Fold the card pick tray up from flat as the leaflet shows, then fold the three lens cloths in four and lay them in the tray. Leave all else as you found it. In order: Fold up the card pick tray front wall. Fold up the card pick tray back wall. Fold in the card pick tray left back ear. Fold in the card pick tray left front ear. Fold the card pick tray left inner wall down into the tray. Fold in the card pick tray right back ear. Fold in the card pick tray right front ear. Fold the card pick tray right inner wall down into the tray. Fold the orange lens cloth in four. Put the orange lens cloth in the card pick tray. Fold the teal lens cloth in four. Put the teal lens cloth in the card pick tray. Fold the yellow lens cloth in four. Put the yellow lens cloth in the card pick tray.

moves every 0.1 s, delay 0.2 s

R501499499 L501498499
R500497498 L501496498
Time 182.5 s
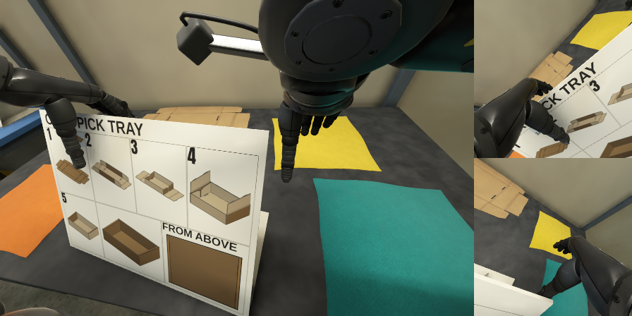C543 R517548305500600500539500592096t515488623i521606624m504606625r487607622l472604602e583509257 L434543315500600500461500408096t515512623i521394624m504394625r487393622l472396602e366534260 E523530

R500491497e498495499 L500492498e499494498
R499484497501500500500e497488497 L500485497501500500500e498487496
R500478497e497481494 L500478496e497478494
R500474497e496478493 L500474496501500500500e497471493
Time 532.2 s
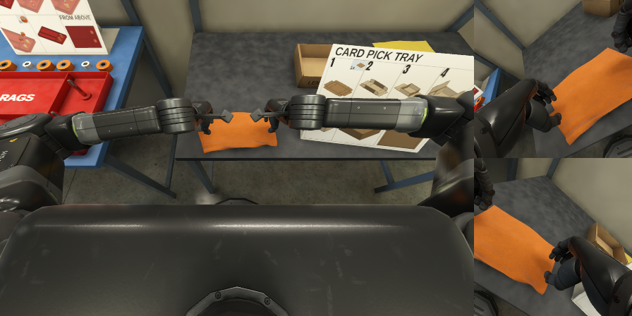C567 R526625336493600499489500599030t516527623i521571625m504574625r487573621l473575610e609567297 L474625334507600500497500400030t515472623i521428625m504426625r487427622l472425609e392581295 E500566

R500531525502500500500i500501500 L497530523
R500528511t500499500 L499529511
R500517503 L499518503
R500509499e499503500 L500510499
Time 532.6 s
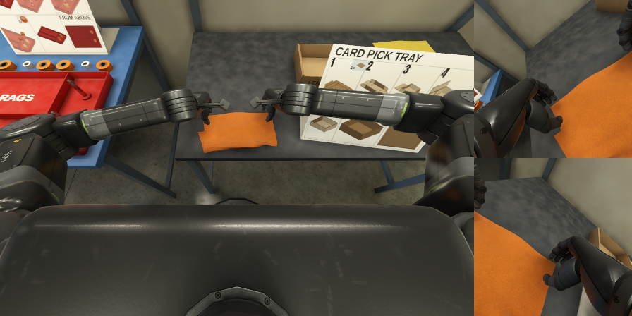C567 R526632352493600503489496599036t515522625i521572626m504573626r487573621l473575610e606570299 L472632348507600504500504400036t514478624i521428626m504428625r487427622l472425609e393583295 E500566

R500508498e499502500 L500507498
R500505499 L501505499
hold
L500500499
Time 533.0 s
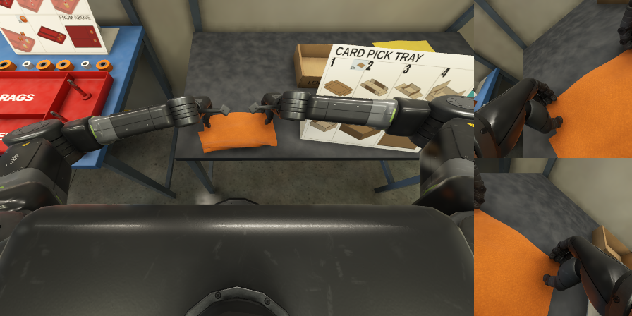C567 R526638353493600504489495599036t515521625i521572626m504573626r487573621l473575610e605573299 L471638350507600505500505400036t514479624i521428626m504428625r487427622l472425609e394585294 E500566

hold
hold
hold
hold
hold
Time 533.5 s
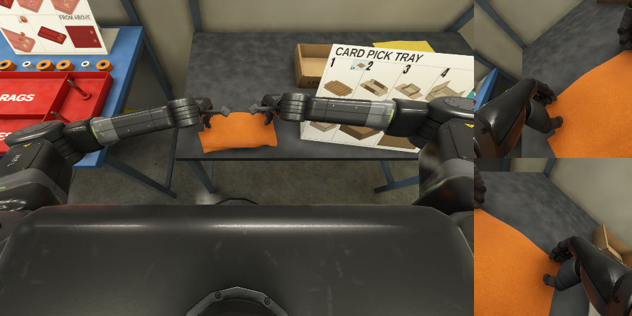C567 R526639353493600504489495599036t515521625i521572626m504573626r487573621l473575610e604573299 L471639350507600505500505400036t514479624i521428626m504428625r487427622l472425609e394586293 E500566

hold
R500499498
R500500498 L500500499
R500502499 L500502499
R500503499 L501503499
R499503499 L501503499
R500503499 L500503499t501500500
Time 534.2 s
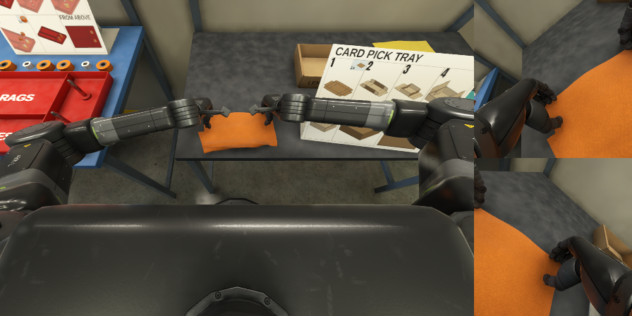C567 R526639353493600504489495599036t515521625i521572626m504573626r487573621l473575610e604573299 L472639350507600505500505400036t514479624i521428626m504428625r487427622l472425609e394586293 E500566

hold
Rt501500500
Rt501504499i500498499m500498499r500495500l500496500 Lt501497500i500503500m500501500r500505500l500505500
Rt501509498i500495499m500497499r500493500l500493500 L500502500t502489498i500507498m500503499r500507500l500507500
R500502499t501504500i500498500m500499500r500496500l500497500 Lt503480495i500511497m500506498
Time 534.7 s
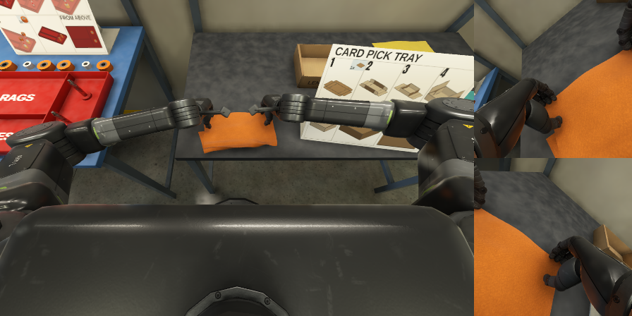C567 R525639353493600504489495599036t514521625i521572626m504573626r487573621l473575610e604574300 L472639350507600505500505400036t514478624i521428626m504428625r487427622l472425609e394586294 E500566

Rt501509499i500496500m500498500r500497500l500497500 Lt502480494i500511497m500506498r500504500l501504500
Rt500498501i500501501m500500501r500501500l500500499 Lt502480493i500511497m500507498
R500502499t501508498i500495499m500496499r500497500l500496500 L500501499t501490497i500507499r500503500l500503500
Rt500496501i500501500m500498500r500502500l500501500 L500501499t500500501i500502500m500503500r500504500l500503500
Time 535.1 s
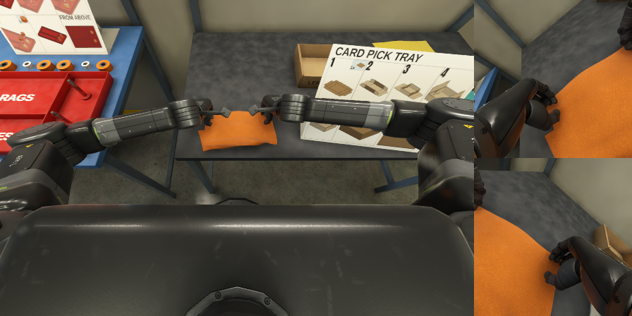C567 R525639353493600504489495599027t515528624i521568625m504571625r488567621l473570610e604574299 L472640350507600505500505400011t516461620i521438623m504433624r487434622l472432609e394586293 E500566

R500502499t500495501l500502500 L500502499t499504503i500500501m500501501r500504500l500504500
Rt499492502 Lt499507503r500504500l500504500
Rt499492502 Lt499508503i500499501
R500503498t499492502 L500503499m500500502r500503500l500502500
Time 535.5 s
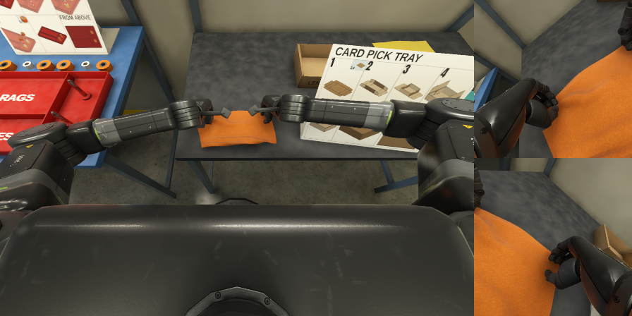C567 R525640353493600504489495599023t516530623i521567625m504568625r487568621l473570609e604574299 L472640350507600505500505400002t516456619i521441623m504437623r487438622l472436609e394587293 E500566

Rt499492501 Lt500506502i500498501m500499502
Rt500499500r500496500l500496500 Li500498501r500501500
Rt500506499i500497500m500498500r500495500l500495500 L500503498t499507502i500496501m500497501r500496500l500497500
Rt500500501i500499500r500499500l500499500 Lt499510503i500495501m500496502r500493500l500493500
Rt501505499i500497499r500497500l500497500 L499502498i500494501m500496502r500492500l500493500
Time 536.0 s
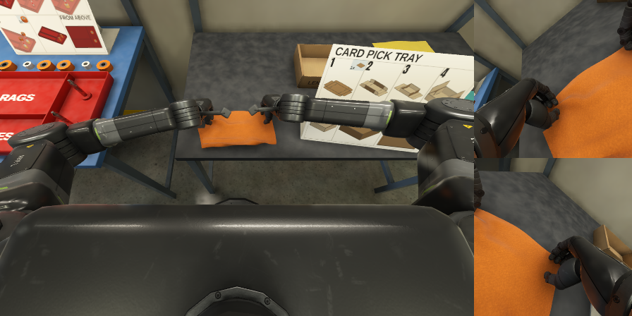C567 R525639353493600504489495599026t515527624i521568625m504568625r487568621l473570609e604574300 L472640350507600506500506400008t516462622i521440624m504438624r487442621l472439609e394587294 E500566

Rt501513496i500493498m500496498r500497500l500497500 L499503499t499511503m500496502
Rt501516495i500492498m500495498l500496500 Lt499511502m500496501
R500501500t501509497i500495499m500497499 L499503499t499512502m500496501
R500500500t500500501i500499501r500498500l500498500 Lt499512502
